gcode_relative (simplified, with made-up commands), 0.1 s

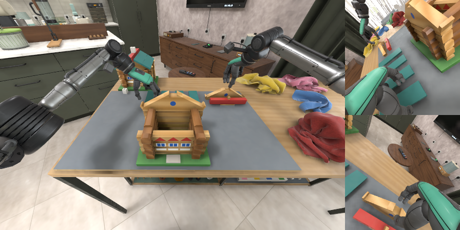R 719 -275 110, -1 0 -100, 100 0 -1, 33, tips 15 22 125, 23 70 126, 6 71 126, -10 40 66, -21 39 59. L 656 120 66, 0 1 -100, 0 100 1, 57, tips 14 -11 124, 23 -83 126, 6 -83 125, -10 -40 66, -21 -39 60. Base. Head 0 29. Camera 199 0 377, 73 0 -68, 0 -100 0

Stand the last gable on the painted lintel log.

T1 G91 G1 X0.7 Y-1.2 Z-4.6 A0.0 B0.0 C0.0 S33.6
T2 G91 G1 X0.0 Y0.0 Z0.0 A0.0 B0.0 C0.0 S56.8
